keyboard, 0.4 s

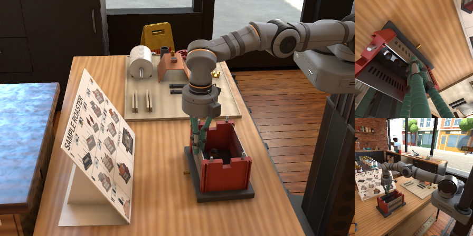R 75 770 1028, 1 100 -1, -99 1 -14, 8. Base. Camera 877, 1 54 84, 100 -2 0

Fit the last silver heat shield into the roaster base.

> z12
